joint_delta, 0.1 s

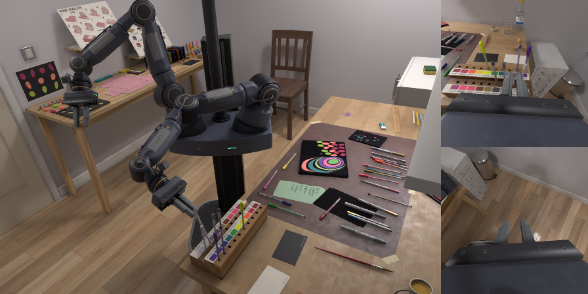R joints 46 -13 -11 113 27 47 -79, 313 -481 347, 60 2 -80, 3 -100 0, 24. L joints -60 107 -76 42 4 77 101, 600 -38 168, 45 79 -42, 87 -50 -1, 8. Torso joints 538. Base. Camera 1304 171 820, -85 -12 -51, -8 99 -10

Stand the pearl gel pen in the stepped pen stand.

L501501502496503502505492 B500500500
